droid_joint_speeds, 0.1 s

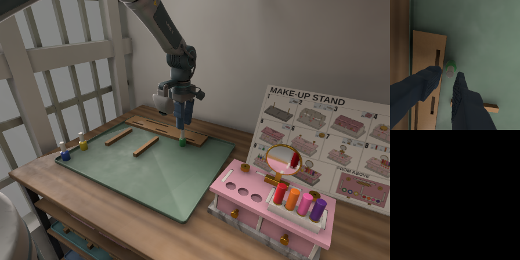R joints -2 58 74 0 48 -84, 701 29 100, 0 0 -100, -100 6 0, 24. Torso joints 298. Base. Camera 111 -376 483, 75 44 -49, 52 -85 4

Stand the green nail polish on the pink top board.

[0.01, 0.06, -0.03, 0.00, -0.03, -0.01, 0.73, 0.000, 0.000, 0.000, 0.00]
